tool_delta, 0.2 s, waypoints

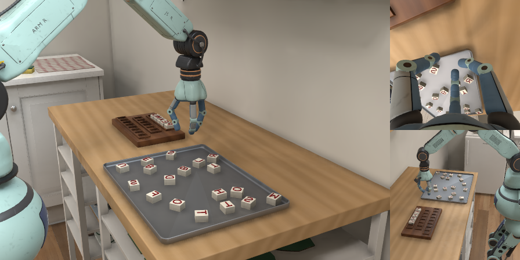R -17 421 1216, -1 100 1, 94 1 -34, 32, tips 0 -41 147, 14 8 147, -13 8 146. Base. Camera 1377, 0 33 94, 100 1 0

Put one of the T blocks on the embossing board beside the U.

R452545499500499522501t500500500i499500500m500500500 B500500500
